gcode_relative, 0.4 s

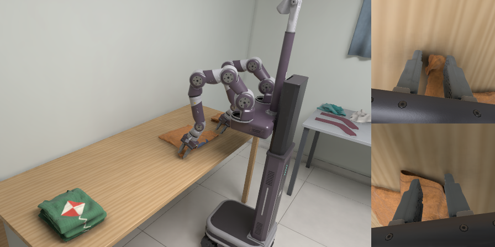R 328 -132 39, 39 8 -92, -92 6 -38, 34. L 349 317 36, 36 15 -92, 93 -6 35, 34. Base. Camera -460 1616 920, 48 -78 -41, -83 -55 7

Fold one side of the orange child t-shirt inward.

T1 G91 G1 X7.5 Y-3.6 Z40.8 A-1.0 B5.1 C0.1 S40.3
T2 G91 G1 X9.9 Y-0.3 Z40.9 A-2.2 B4.3 C-0.1 S39.6
